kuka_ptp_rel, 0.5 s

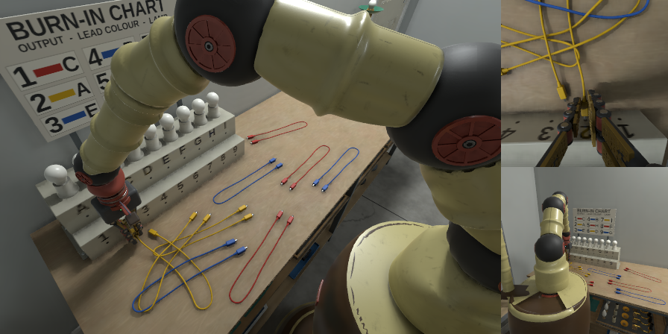R joints -6 43 25 71 -2 38 25, 722 74 47, 5 -1 -100, 29 96 0, 12. Torso joints 221. Base. Camera 279 290 688, 28 -66 -70, -91 -41 2

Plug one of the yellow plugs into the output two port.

PTP_REL {A1 0.35, A2 0.97, A3 -0.60, A4 -1.41, A5 -0.28, A6 0.32, A7 -0.44}
GRIP(0.0)
